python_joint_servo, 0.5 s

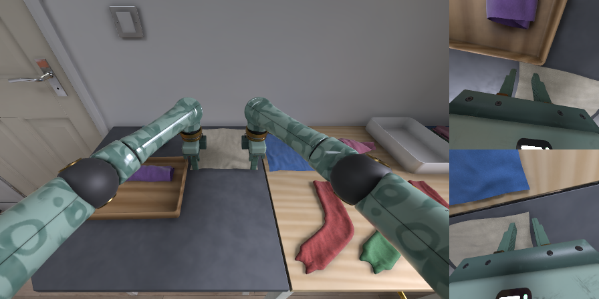R joints 83 5 -65 44 96 -112 -20, 647 -102 28, 0 -1 -100, -100 -1 0, 33. L joints 81 5 -60 45 93 -113 -20, 648 103 27, 0 -1 -100, 100 0 0, 33. Torso joints 241. Base. Head 0 42. Camera 193 0 501, 74 0 -67, 0 -100 0
right.servo_j([1.443, 0.084, -1.131, 0.764, 1.673, -1.949, -0.352])
right.gripper.move(0.033)
left.servo_j([1.412, 0.084, -1.053, 0.778, 1.624, -1.971, -0.347])
left.gripper.move(0.033)
torso.move(0.241)
base.move(0.000, 0.000, 0.000)
head.move(-0.002, 0.733)

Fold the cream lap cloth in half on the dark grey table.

right.servo_j([1.433, 0.065, -1.129, 0.713, 1.645, -1.903, -0.401])
left.servo_j([1.408, 0.067, -1.054, 0.724, 1.592, -1.925, -0.399])
